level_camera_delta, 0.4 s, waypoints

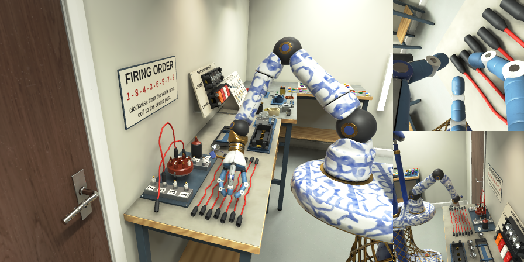R 106 539 759, -21 69 -69, 17 72 67, 30, tips 0 -23 146, 20 11 146, -20 11 146. Base. Camera 623, -1 37 93, 100 3 0

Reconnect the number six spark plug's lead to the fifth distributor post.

R353481528526481507499t500500500i499500500m500500500 B500500500
